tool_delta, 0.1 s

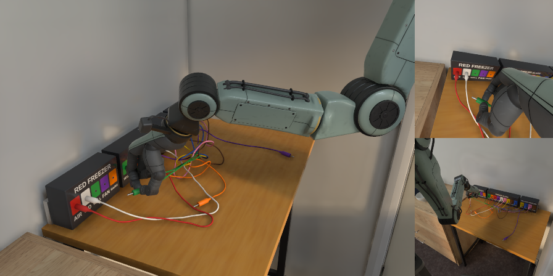R -142 426 646, -15 96 -24, -63 10 77, 0, tips 23 44 128, 25 66 130, 8 54 75, -13 52 67. Camera 494, 0 41 91, 100 0 0

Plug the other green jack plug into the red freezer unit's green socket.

R504500501500500500500t501510495i502490495m500501498r499501498
